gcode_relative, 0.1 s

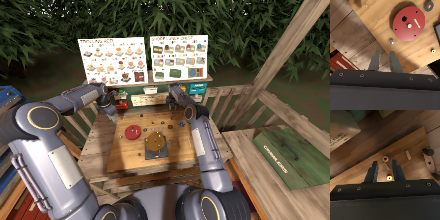R 718 -170 72, 10 -4 -99, -42 -91 0, 32. L 565 262 184, 0 0 -100, -64 -77 0, 21. Base. Camera 56 -11 723, 71 -10 -70, -14 -99 0

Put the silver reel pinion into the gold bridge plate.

T1 G91 G1 X-0.5 Y-0.3 Z-8.8
